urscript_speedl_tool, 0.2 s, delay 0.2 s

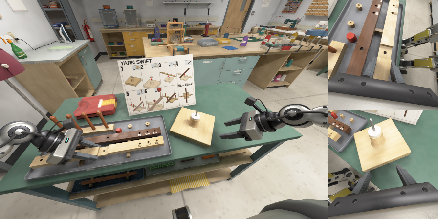R 267 386 289, -52 78 35, 57 0 82, 72. L -270 415 202, 61 78 12, 19 0 -98, 36. Base. Head -13 43. Camera 462, 0 68 73, 100 0 0

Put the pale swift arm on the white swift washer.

speedl(in_tool([0.000, 0.000, 0.000, 0.00, 0.00, 0.00]), a=5) # right
rq_move(88) # right
speedl(in_tool([0.211, -0.014, 0.079, 0.33, 0.01, -0.36]), a=5) # left
rq_move(196) # left
set_base([0.000, 0.000, 0.00])
set_head([0.00, 0.00])
